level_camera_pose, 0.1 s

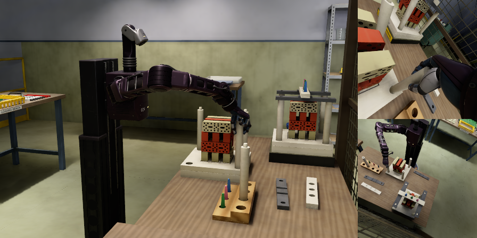R 254 371 1478, -1 100 0, 97 1 24, 23, tips 13 20 105, 20 55 106, 6 56 105, -8 35 47, -18 35 43. Base. Camera 586, 0 21 98, 100 0 0
R564593620499600500597501524023t500500500i500500500m500500500r500500500l500500500 B500500500

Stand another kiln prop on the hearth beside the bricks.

R564593619500600500597501524008t502519495i498489497m500492497r500499501
